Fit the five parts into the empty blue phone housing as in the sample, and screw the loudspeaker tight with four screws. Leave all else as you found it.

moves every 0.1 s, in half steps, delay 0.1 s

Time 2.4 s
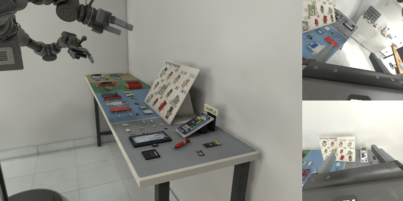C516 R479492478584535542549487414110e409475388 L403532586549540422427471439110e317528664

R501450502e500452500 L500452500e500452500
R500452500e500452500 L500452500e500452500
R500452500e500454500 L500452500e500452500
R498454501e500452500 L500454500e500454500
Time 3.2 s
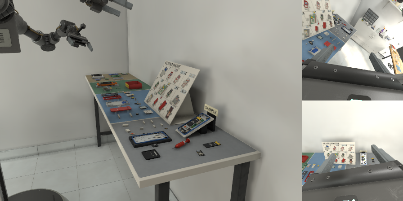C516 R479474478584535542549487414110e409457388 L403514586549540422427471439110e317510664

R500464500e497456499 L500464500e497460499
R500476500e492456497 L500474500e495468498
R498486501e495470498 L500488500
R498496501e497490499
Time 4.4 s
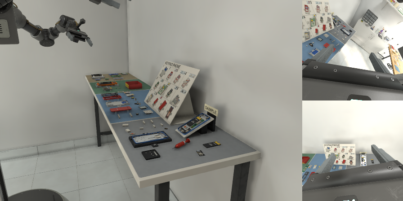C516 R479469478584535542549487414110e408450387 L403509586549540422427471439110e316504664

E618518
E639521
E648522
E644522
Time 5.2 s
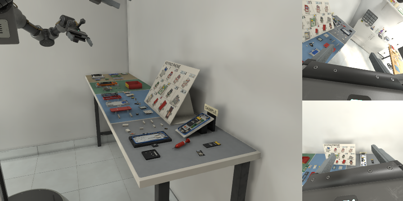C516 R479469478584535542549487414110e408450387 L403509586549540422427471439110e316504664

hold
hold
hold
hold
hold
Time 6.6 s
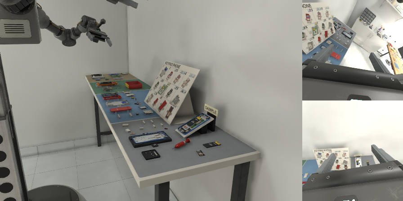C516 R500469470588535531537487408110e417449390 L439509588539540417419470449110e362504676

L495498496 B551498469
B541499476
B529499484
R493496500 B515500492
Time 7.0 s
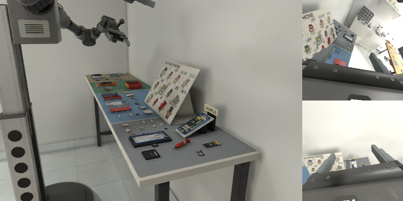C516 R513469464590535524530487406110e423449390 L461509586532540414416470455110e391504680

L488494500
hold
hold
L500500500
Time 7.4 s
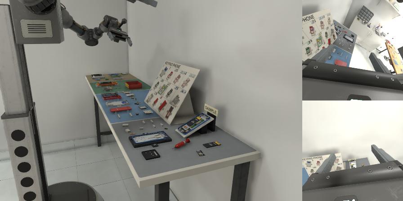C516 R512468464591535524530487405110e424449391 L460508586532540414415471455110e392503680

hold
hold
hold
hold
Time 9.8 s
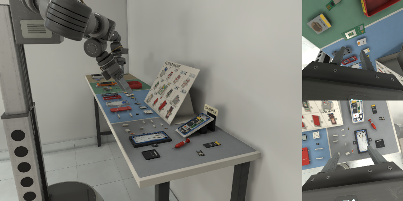C516 R475559476547588510536491407083e452488409 L442577671509597477598487484039e378493690

R440580519491500525500e548520550 L477582609527420525494
R454560513494500520500e534514536 L478576597526426519500
R470536507497500512500e521506523 L481564581522438514500
R484516502e510502511 L488550552516458508500
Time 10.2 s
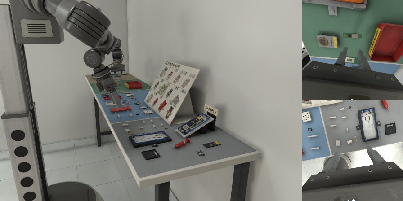C516 R466572479535593506537492407083e459491417 L438593691501600495594501533033e382498687

L494532527509478504500
L499516509
L501504503503498499500
hold
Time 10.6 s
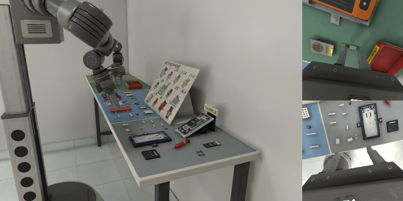C516 R465572479534594506537492407083e459491417 L437597694500600500591501542033e384500685

hold
hold
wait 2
L502514501
L502528501
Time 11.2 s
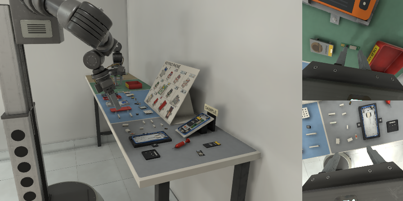C516 R465572479534594506537492407083e459491417 L437597694500600500591500542033e384500685

L501538498
L501534498500502500500
L501520498
hold
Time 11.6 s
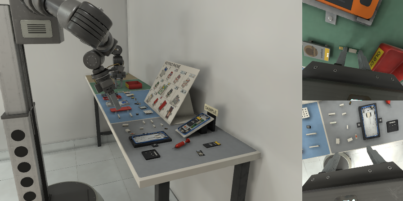C516 R465572479534594506537492407083e459491417 L437604694500600500591500542033e386504683

hold
L499500502
L499500502500500500496
hold
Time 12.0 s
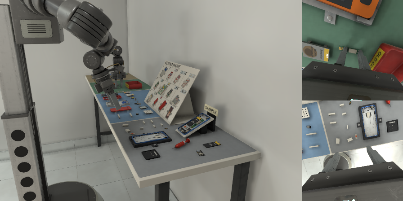C516 R465572479534594506537492407083e459491417 L437604694500600500591500542033e386504683

hold
L500500500500500500496
hold
L500500500500500500496
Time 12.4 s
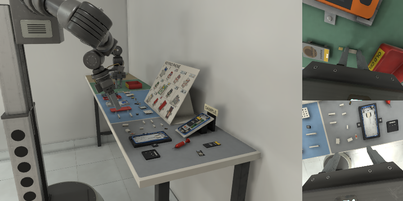C516 R465572479534594506537492407083e459491417 L437604694500600500591500542023e386504683

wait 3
L500500500500500500496
hold
hold
L499486497
L497470493501500498500
L487450475503500495500
L474438452504500491500
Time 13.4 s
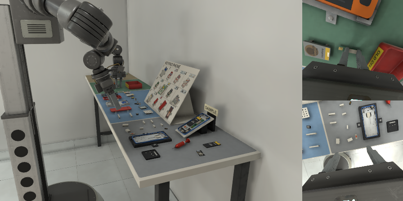C516 R465572479534594506537492407083e459491417 L437600693501600501591499542023e382501685

L460438426506500487500
L448444407506500483500
L444450395507500481500
L445452393509500479500
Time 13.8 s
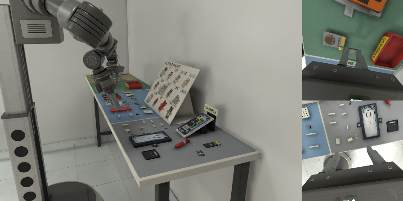C516 R465572479534594506537492407083e459491417 L429589679510599506590488541023e366497691

L445454393509500479500
L447454394507500481500
L449456403508500484500
L457462412507500485500e525508495
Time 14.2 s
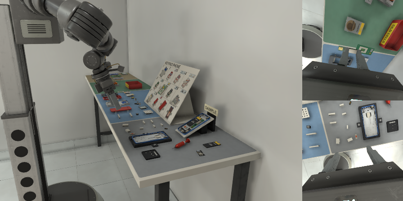C516 R465572479534594506537492407083e459491417 L418579658524596512588473540023e359496692

L468472434505500489500e541502495
L481480459503500492500e543494497
L491492480
hold
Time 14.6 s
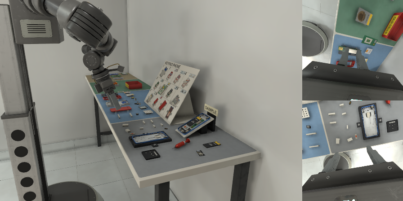C516 R465572479534594506537492407083e459491417 L412573647531594515585466539023e366496691

hold
hold
hold
B500500498
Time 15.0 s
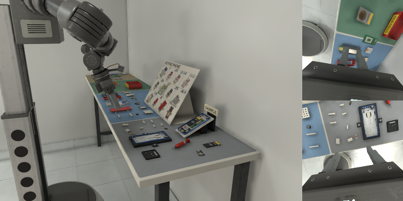C516 R465572479534594506537492407083e459491417 L412574646531594515585466539023e366496691

B500500493
B500500485
B500500477
R499500497 B500500469
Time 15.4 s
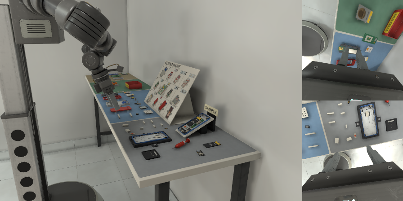C516 R463572476535594505534492406083e455491414 L415574645531594514586466537023e372496691

L501498498 B500500461
B500500454
R498500499 B500500448
R498500499 L501500498 B500500442
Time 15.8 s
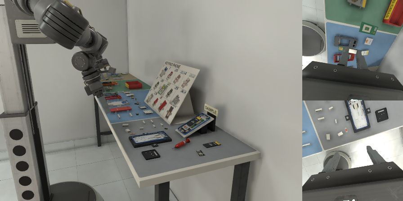C516 R455572463535594501523492403083e437491402 L428573637533594510590466526023e393496688

B500500437
B500500432
B500500427
R499500498 B500500423
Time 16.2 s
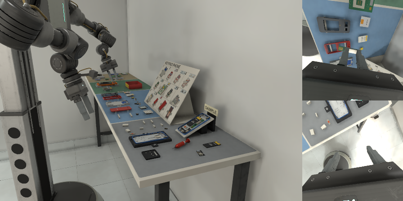C516 R439572446534594494504492400083e409491388 L446574622534594504594466509023e422496677

L500500498 B500500421
B500500418
B500500416
B501500415
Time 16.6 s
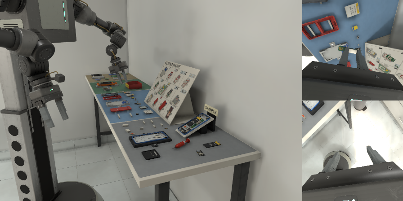C516 R415572429532594486480492402083e371491380 L464574598534594495593466486023e455496657

L500500500500502498500 B501500415
L500500500 B500500415
B500500417
B500500418
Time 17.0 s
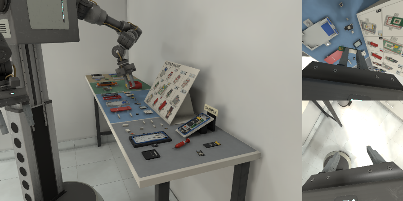C516 R386573418527594478456492410083e331491382 L476574569532594487586465462023e482496630

B500500423
B500500426
B500500431
L501500502 B500500434
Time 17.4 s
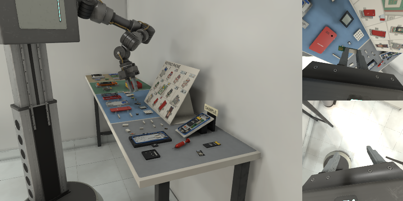C516 R359572415522594473437492423083e298491392 L480574542528594480575465444023e499496600

B500500440
B500500446
L500500503 B500500453
R503500500 B500500460
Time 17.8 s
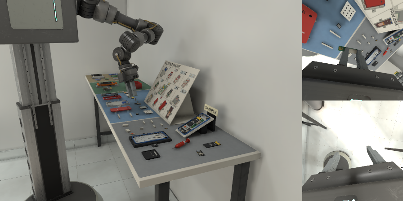C516 R337572417517594469424492435083e275491404 L479574520524594475564465432023e508496576

B500500467
B500500475
B500500483
R503500500 L500498503500498500500 B500500490
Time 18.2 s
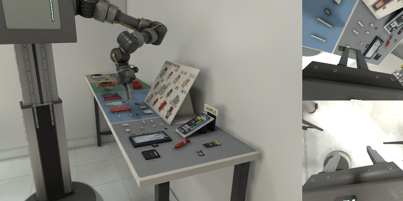C516 R327573419514594468419492442083e265491411 L477574510522594473558465426023e510496565

B502500496
L501500501 B507500500
B515500501
B524500500
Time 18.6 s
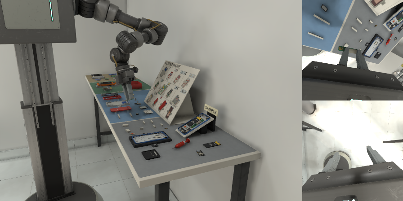C516 R327572418514594468418492443083e266491408 L478573507522594473557465426023e512496561

R503502494 B532500500
B539500500
B547500500
B553500499
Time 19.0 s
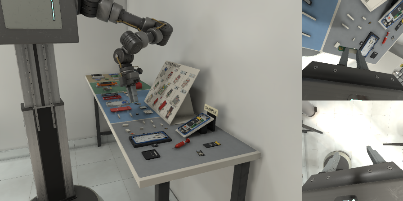C516 R334572405514594468418492443083e275491394 L486573495522594473558465426023e521496547

B558500499
B563500499
B566500500
B569500500
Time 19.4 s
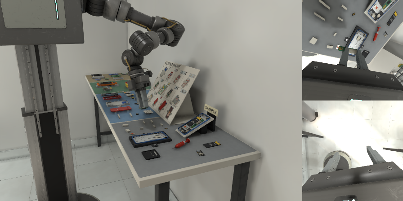C516 R347572383513594468418492443083e288491372 L499574472522594473557465426023e534496524

B572500500
B571500500
B571500500
B570500500
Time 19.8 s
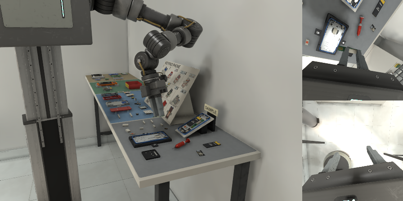C516 R363573357513594468418492443083e304491345 L514574446522594473558465426023e550496498

B568500500
B564500500
B559500499
B553500499
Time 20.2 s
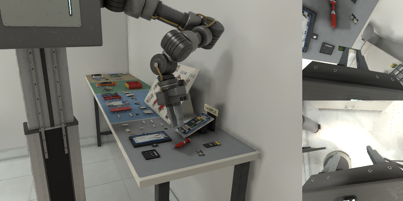C516 R378573332513594468418492443083e318491322 L529574421522594473558465426023e564496474

B547500500
B541500500
B533500500
B525500500
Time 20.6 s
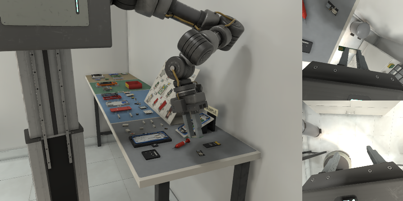C516 R388573316513594468418492443083e327491306 L539574405522594473557465426023e573496458

B517500500
hold
B502500503
B500500509
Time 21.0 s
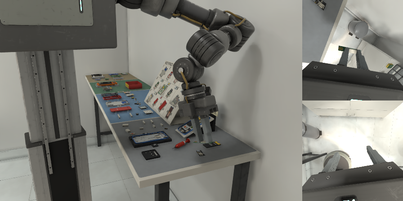C516 R391573310513594468418492443083e329491302 L542574399522594473557466426023e575496455

B500500517
R501500499 B499500526
R503500497 B500500534
L501500501 B500500541
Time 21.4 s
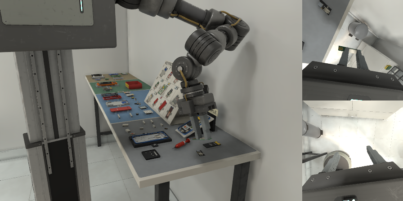C516 R397573309515594469422492439083e338491296 L543574407523594474562465429023e573496465

B500500546
R501500502 B500500553
L500500503 B500500560
B500500566
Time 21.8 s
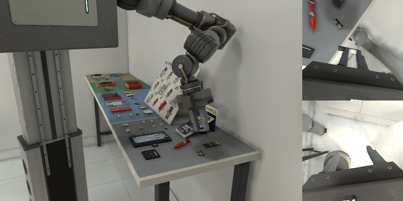C516 R415572307520594471431492428083e360491285 L545573425527594478571465439023e565496488

B500500570
B500500574
B500500577
B500500581
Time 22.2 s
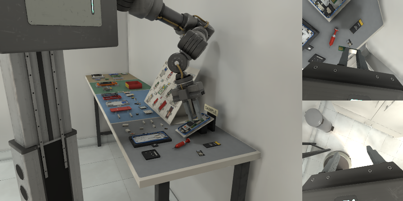C516 R441573308525594476448492415083e393491274 L543574451531594484583465455023e549496518

B500500583
R500500500500498500500 B500500585
L498500502 B500500585
B500500584
